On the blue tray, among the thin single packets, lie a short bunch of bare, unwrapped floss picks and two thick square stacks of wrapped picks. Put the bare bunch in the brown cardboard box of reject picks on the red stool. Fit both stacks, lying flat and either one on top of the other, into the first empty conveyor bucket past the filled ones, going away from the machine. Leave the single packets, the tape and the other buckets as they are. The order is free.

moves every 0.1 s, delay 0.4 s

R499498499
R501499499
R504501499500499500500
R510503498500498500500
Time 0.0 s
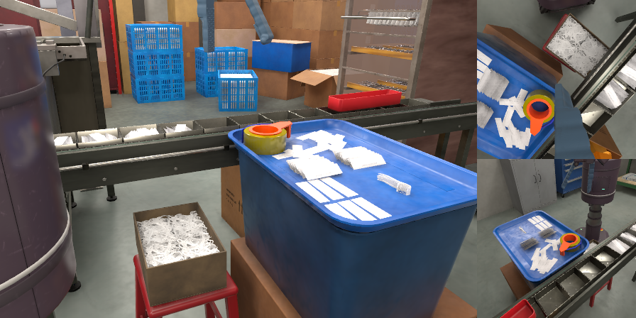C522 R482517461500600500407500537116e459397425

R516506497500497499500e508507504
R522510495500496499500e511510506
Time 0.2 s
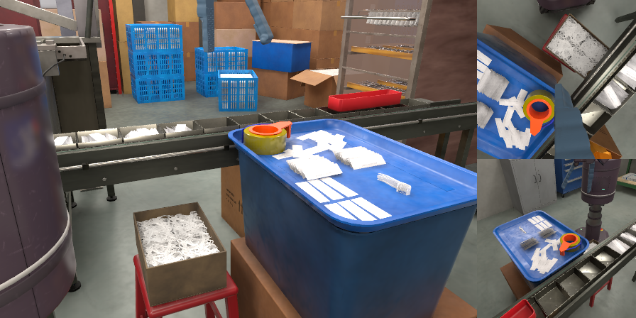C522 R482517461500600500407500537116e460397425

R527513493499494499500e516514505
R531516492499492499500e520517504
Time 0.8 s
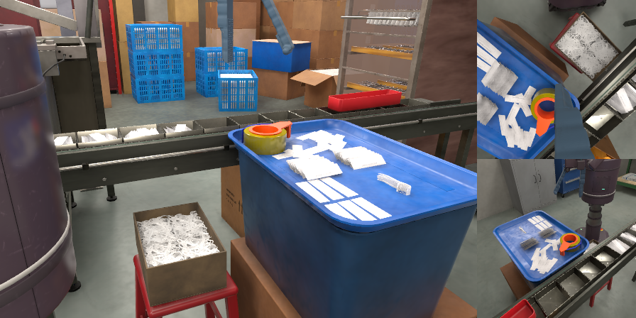C522 R494523458500600499404501528116e466402426

R534531487502487500500
R531532487503486501500
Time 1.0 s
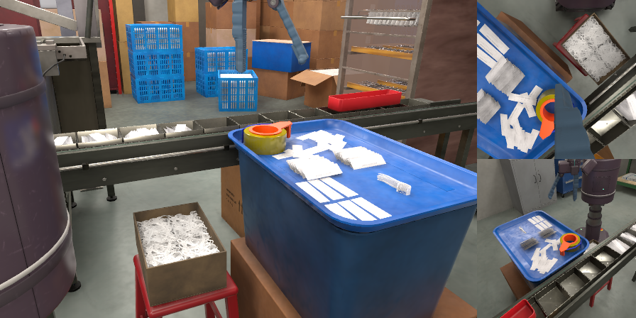C522 R504529456500600498402500519116e475409427

R526534487503486501500
R521533489504486501500
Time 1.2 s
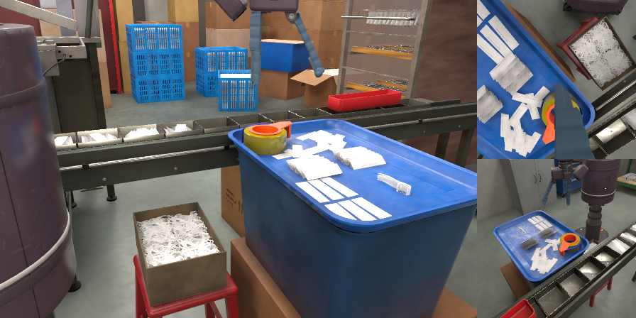C522 R510535453499600498401499512116e478412427

R517532491505486501500
R513529492505487501500
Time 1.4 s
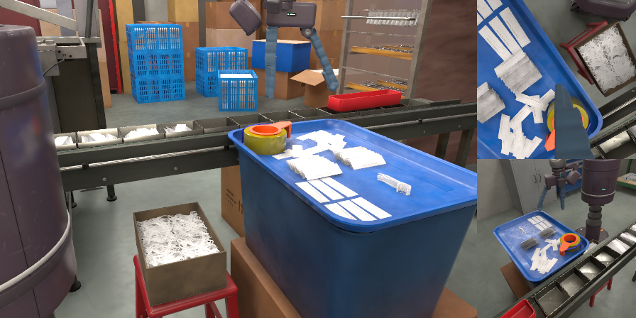C522 R518542451497600499400497501116e486419426

R508527494505488501500
R506522496506490501500e514522490
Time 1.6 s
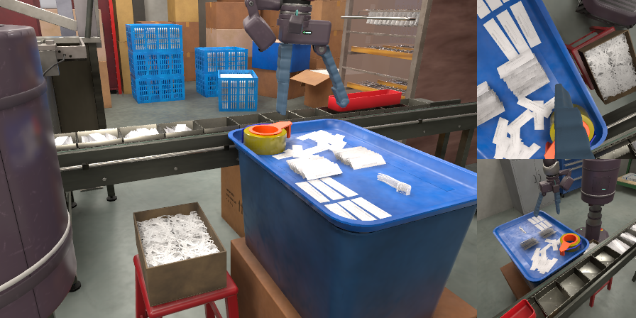C522 R524552448495600502401495487116e496430422

R504519497505491500500e511523486
R503514498504493500500
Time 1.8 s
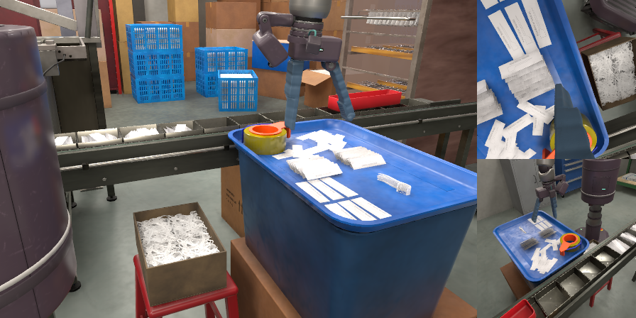C522 R527557446493600504402494479116e499433420

R496515497504493501500
R491515497504494502500
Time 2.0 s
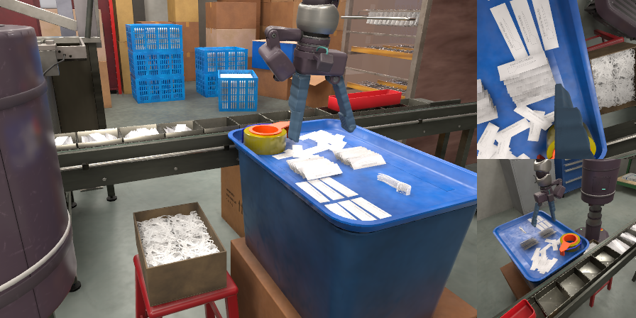C522 R529564445490599508405493469116e504442417

R493508498
hold
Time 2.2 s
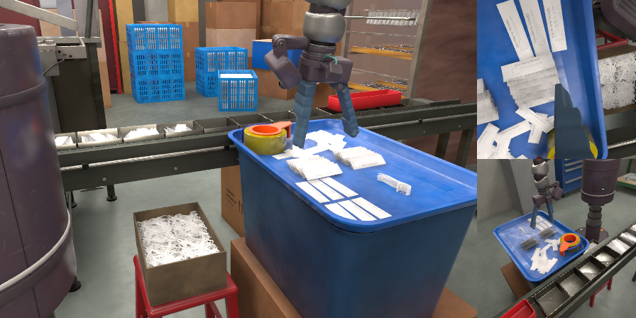C522 R532565445491599509406495467116e505443416

R499498499
hold
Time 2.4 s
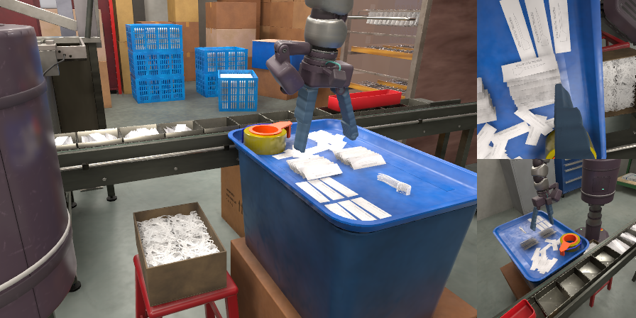C522 R531568445490599510408494462116e506445415

hold
R499498500
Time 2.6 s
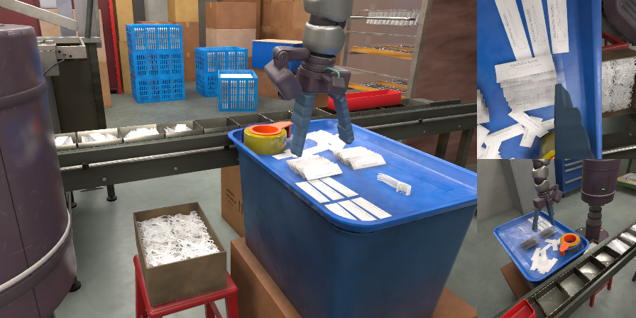C522 R530570445489599511408494460116e506448414

R498497500
R498496500
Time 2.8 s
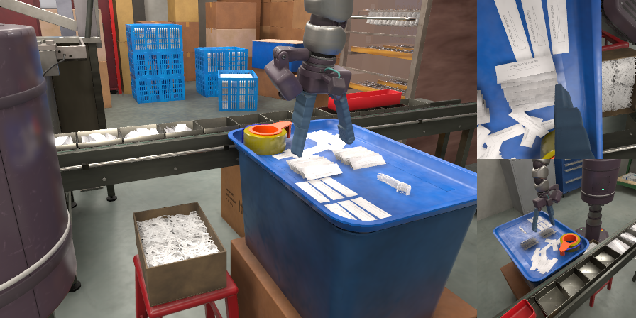C522 R531570445489599512408494461116e507448413

hold
hold
R498499500500500500492
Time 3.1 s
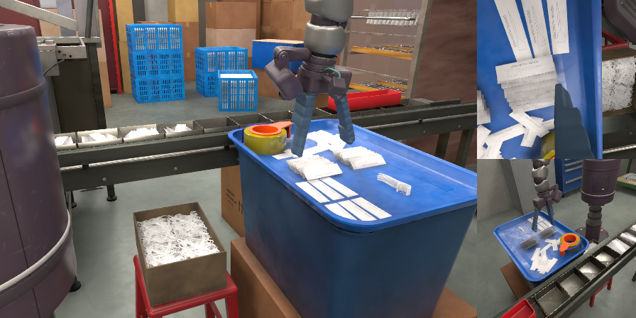C522 R531569445489599512408494461116e507448413

R494501505500499500500
R490505510500498500500
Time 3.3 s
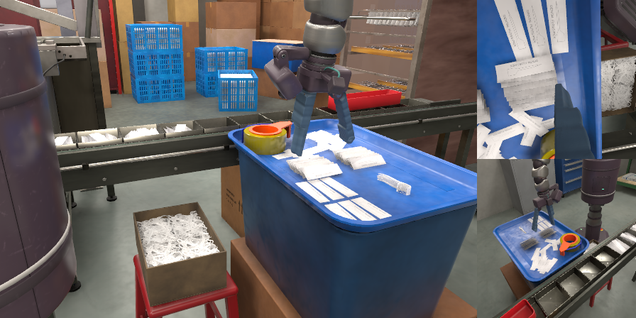C522 R530569445489599512408495461116e506447413

R486509514500497500500
R485512516501497500500
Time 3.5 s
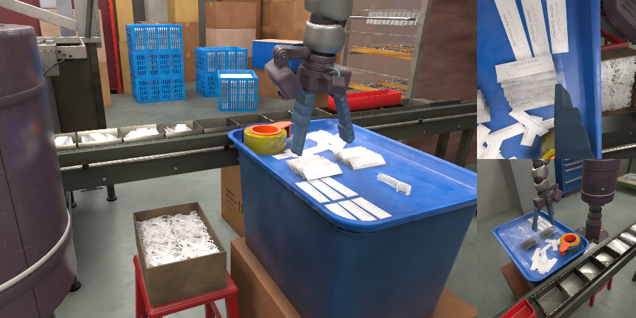C522 R530569445489599512408494461116e506447413

R490514512501498499500
R495515505
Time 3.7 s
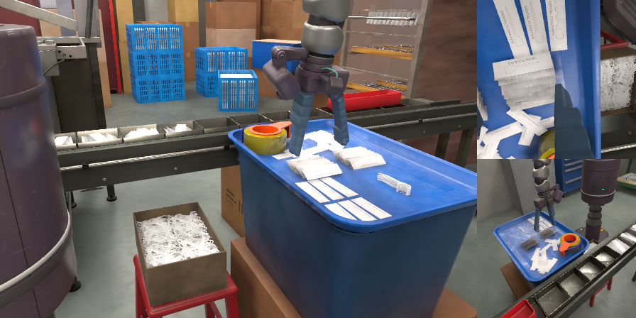C522 R529570446489599512409494460108e506448414

R499512501
R500508500
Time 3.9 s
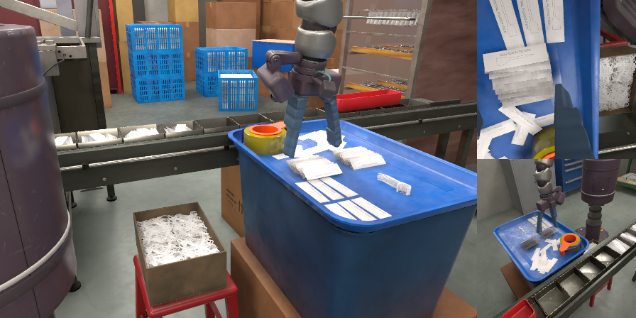C522 R526573450488599511410494458108e505450417

R499503500
hold
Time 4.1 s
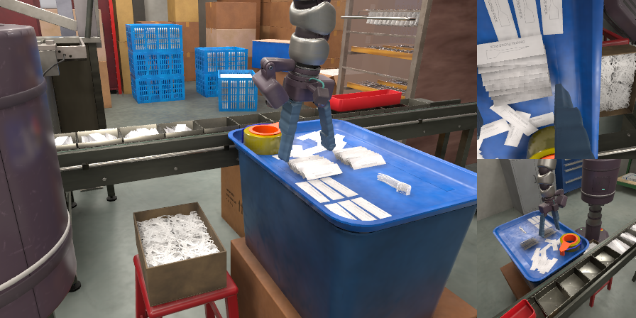C522 R524576452488599511410494457108e504452419

hold
R499498500500500500471
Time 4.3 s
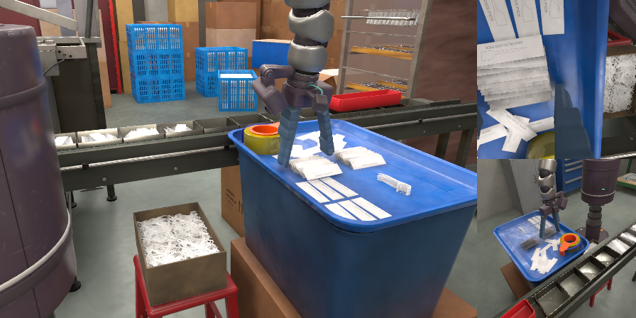C522 R524579452488599512410495457108e504455419

hold
hold
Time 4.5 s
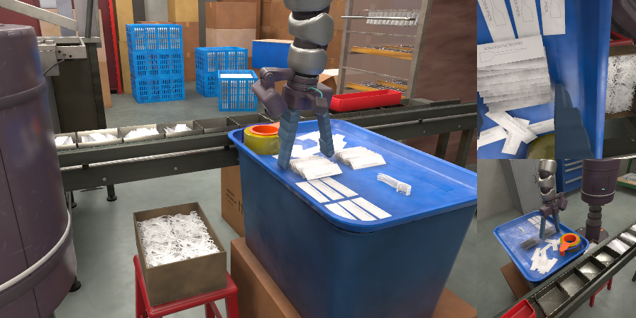C522 R524580452489599512410495457108e504456419

hold
R499499499
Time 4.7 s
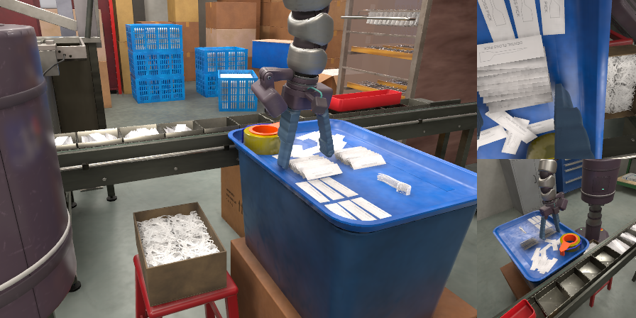C522 R524580452489599512410495457108e504456419

hold
hold
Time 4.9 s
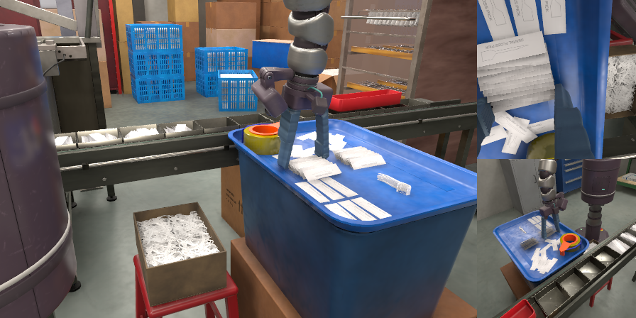C522 R524580452489599512410495457093e504456419

R498499499
hold
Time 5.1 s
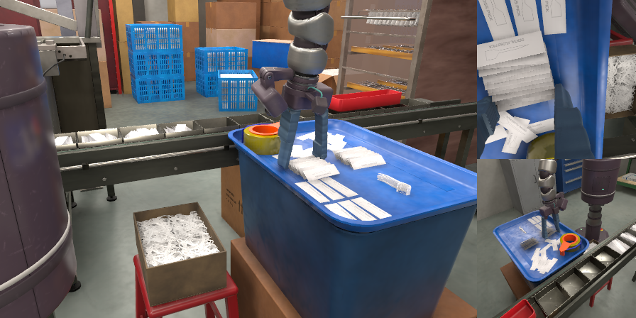C522 R524580452489599512410495457085e504456419

R498497499
R498489499
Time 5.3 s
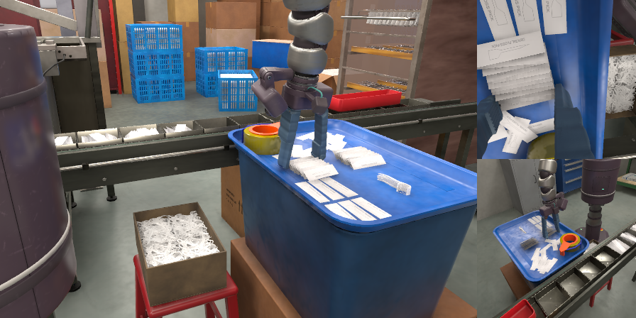C522 R524580452489599512410496457082e504456419

R499478500
R498466502
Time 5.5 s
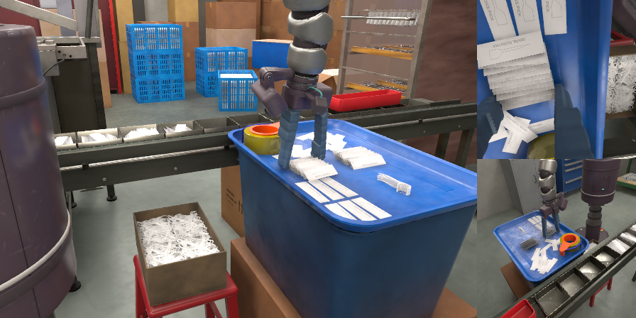C522 R524580452489599512410496457081e504456419

R495458505501500501500
R489454512504500503500
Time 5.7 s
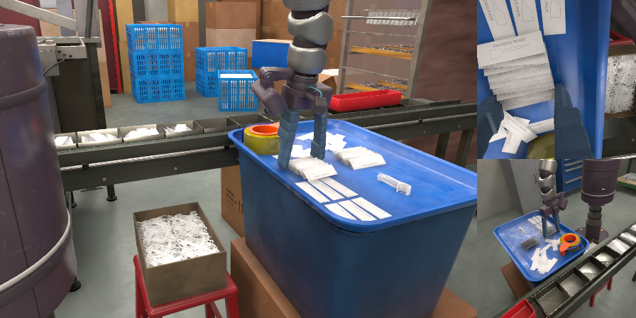C522 R524579452489599512410495457080e504456419

R484455521506500504500
R477464529508501505500
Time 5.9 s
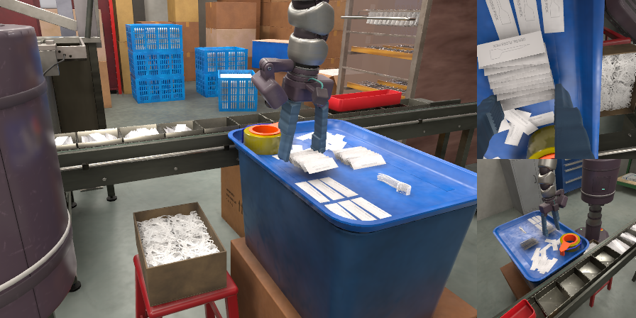C522 R524572453489599512410496457080e502449419

R472471536510501506500
R468478539511501506500
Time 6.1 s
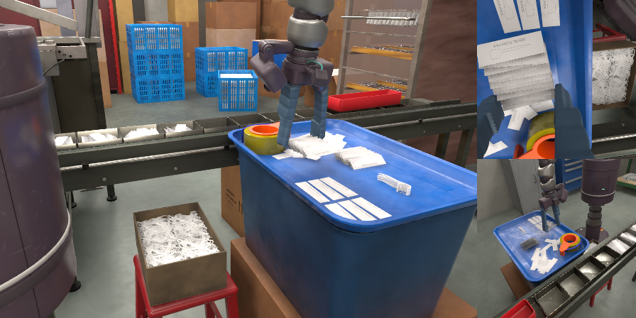C522 R523564454488598514410495457080e501445419

R467485540511501506500
R467490542512501506500
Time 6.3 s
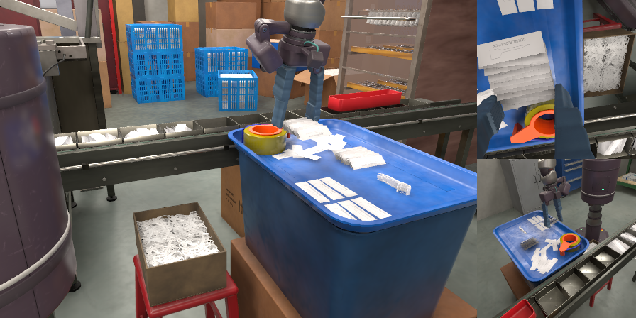C522 R519555459486597519410496457080e498437419

R468493542512501506500
R468496541511501506500
